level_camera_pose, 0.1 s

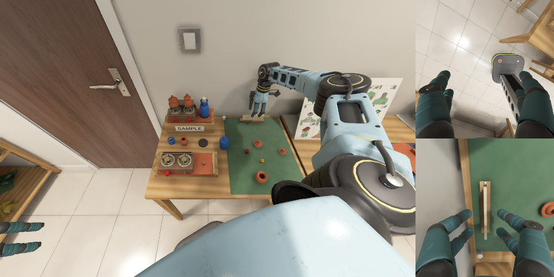R 260 516 581, 0 100 0, 0 0 -100, 42, tips 19 -29 131, 19 29 131, -19 29 131, -19 -29 131. L -404 335 -19, 0 100 0, 88 0 47, 112, tips 19 66 131, 19 -66 131, -19 -66 131, -19 66 131. Base. Head -28 53. Camera 593, 0 80 61, 100 0 0
R565629395500600500500500400042t500500500i500500500m500500500r500500500 L399584245500600500588500547112t500500500i500500500m500500500r500500500 B500500500 E500500

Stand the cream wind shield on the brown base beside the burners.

R565633395500600500500500400027t500510500i500495500m500490500r500505500
